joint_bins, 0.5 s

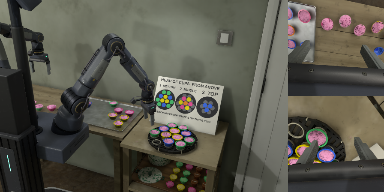R joints 26 24 -24 105 -7 33 6, 338 -512 848, 6 -7 -100, 74 67 0, 78. L joints -4 11 0 102 -21 70 12, 410 251 1031, 0 0 -100, 0 100 0, 110. Torso joints 495. Base. Camera -1058 -902 1644, 87 27 -41, 30 -95 2

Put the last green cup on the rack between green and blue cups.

75 143 133 129 110 129 161 181 128 128 128 128 128 128 128 255 128 128 128 128
